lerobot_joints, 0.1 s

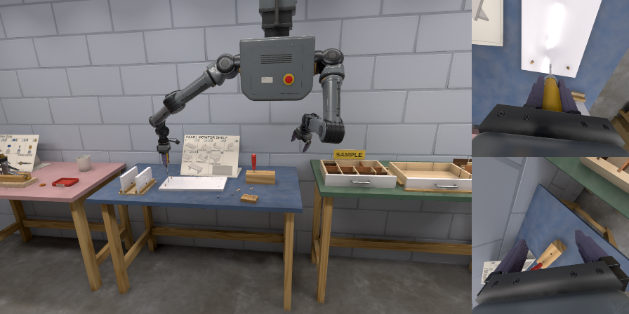R joints -38 1 -12 130 -3 -60 -125, 313 -129 263, 50 22 -84, -55 -66 -50, 94. L joints -18 58 14 51 -65 -20 132, 203 718 161, 0 0 -100, -100 -7 0, 27. Torso joints 698. Base. Camera -1364 -52 748, 93 18 -32, 18 -98 -4
{"right_j1.pos": -38.4, "right_j2.pos": 0.9, "right_j3.pos": -11.9, "right_j4.pos": 129.9, "right_j5.pos": -3.4, "right_j6.pos": -60.0, "right_j7.pos": -125.0, "right_grip.pos": 100, "left_j1.pos": -17.6, "left_j2.pos": 57.6, "left_j3.pos": 14.1, "left_j4.pos": 51.3, "left_j5.pos": -65.3, "left_j6.pos": -19.7, "left_j7.pos": 131.6, "left_grip.pos": 29, "t1.pos": 698.0, "forward.pos": 0.0, "left.pos": 0.0, "turn_left.pos": 0.0}

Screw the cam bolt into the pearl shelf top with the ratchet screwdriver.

{"right_j1.pos": -38.5, "right_j2.pos": 0.9, "right_j3.pos": -11.5, "right_j4.pos": 130.1, "right_j5.pos": -3.9, "right_j6.pos": -60.1, "right_j7.pos": -124.7, "right_grip.pos": 100, "left_j1.pos": -18.8, "left_j2.pos": 59.9, "left_j3.pos": 7.9, "left_j4.pos": 52.6, "left_j5.pos": -62.1, "left_j6.pos": -14.5, "left_j7.pos": 112.1, "left_grip.pos": 0, "t1.pos": 697.4, "forward.pos": 0.0, "left.pos": 0.0, "turn_left.pos": 0.0}
